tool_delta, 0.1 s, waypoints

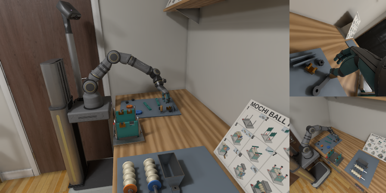R 125 479 1108, 4 100 -8, 44 -9 -89, 25, tips 12 21 105, 20 58 105, 5 58 105. Base. Camera 1391, -2 37 93, 100 5 0

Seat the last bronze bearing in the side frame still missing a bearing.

R538476531499501495500i500500500m500500500 B500501500
